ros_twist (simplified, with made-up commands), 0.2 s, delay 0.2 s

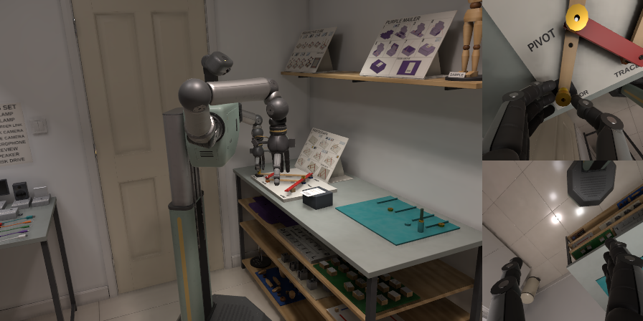R 379 -346 374, 0 -1 -100, 0 100 -1, 126, tips 0 -75 145, 23 74 147, 0 74 147, -23 74 147. L 118 701 72, 0 0 -100, -3 -100 0, 24, tips 0 22 145, 23 -20 146, 0 -20 147, -23 -19 147. Base. Camera 541 -1654 800, -21 94 -27, 98 21 -5

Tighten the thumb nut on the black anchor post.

right_twist: {linear: {x: 0.000, y: 0.000, z: 0.000}, angular: {x: 0.00, y: 0.00, z: 0.00}}
right_gripper: {position: 0.126}
right_thumb: {thumb_x: 0.000, thumb_y: 0.000, thumb_z: 0.000}
right_index: {index_x: 0.000, index_y: 0.000, index_z: 0.000}
right_middle: {middle_x: 0.000, middle_y: 0.000, middle_z: 0.000}
right_ring: {ring_x: 0.000, ring_y: 0.000, ring_z: 0.000}
left_twist: {linear: {x: 0.000, y: 0.000, z: 0.000}, angular: {x: 0.00, y: 0.00, z: 0.00}}
left_gripper: {position: 0.005}
left_thumb: {thumb_x: 0.000, thumb_y: -0.039, thumb_z: -0.017}
left_index: {index_x: 0.000, index_y: 0.024, index_z: -0.005}
left_middle: {middle_x: 0.000, middle_y: 0.021, middle_z: -0.007}
left_ring: {ring_x: 0.000, ring_y: 0.018, ring_z: -0.010}
cmd_vel: {linear: {x: 0.000, y: 0.000}, angular: {z: 0.00}}
